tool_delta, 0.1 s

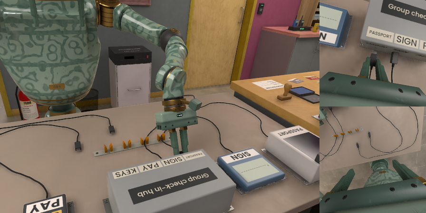R -282 99 703, 0 100 0, -92 0 -39, 110. L 82 411 530, 18 89 -42, -92 0 -40, 17. Base. Camera 464, 2 45 89, 100 -5 0

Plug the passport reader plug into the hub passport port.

R500500500 L508500502500500500484 B500500500
